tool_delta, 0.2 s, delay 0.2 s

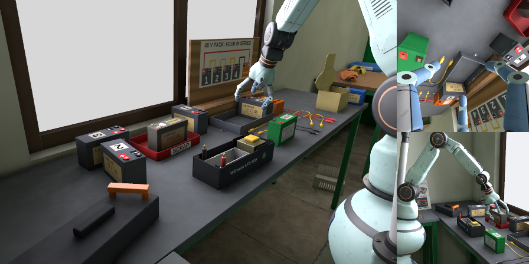R 211 264 1033, -17 91 39, -71 -39 58, 96, tips 0 -56 147, 49 28 146, -49 28 146. Base. Camera 438, 1 37 93, 100 -4 0

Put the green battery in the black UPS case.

R421446497528509499501t500500500i500500500m500500500 B500500500
